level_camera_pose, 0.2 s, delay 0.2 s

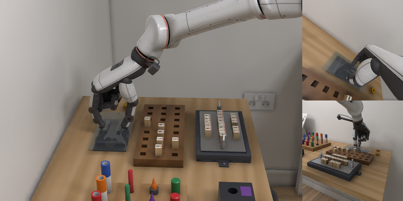R -114 601 1083, -1 100 1, -100 -1 8, 23, tips 21 37 176, 22 101 178, 9 62 98, -14 57 88, -30 57 79. Base. Camera 642, -1 44 90, 100 2 0
R472650521499600501400499508023t500500500i500500500m500500500r500500500l500500500 B500500500

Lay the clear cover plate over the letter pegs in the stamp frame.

R472642521499600501400499508008t502518495i502481495m500500494r499501494l500501496
